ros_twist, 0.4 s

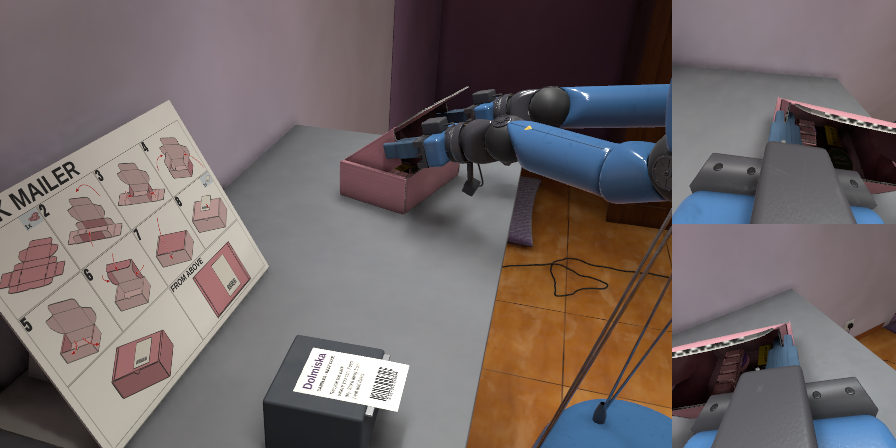R 567 -100 119, 95 1 -30, 0 -100 -3, 2. L 561 102 118, 95 3 -31, 4 -100 3, 2. Base. Camera -31 1074 575, 52 -71 -47, -80 -60 1

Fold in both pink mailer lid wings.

right_twist: {linear: {x: 0.000, y: 0.000, z: 0.000}, angular: {x: 0.00, y: 0.00, z: 0.00}}
right_gripper: {position: 0.000}
left_twist: {linear: {x: 0.000, y: 0.000, z: 0.000}, angular: {x: 0.00, y: 0.00, z: 0.00}}
left_gripper: {position: 0.044}
cmd_vel: {linear: {x: 0.000, y: 0.000}, angular: {z: 0.000}}
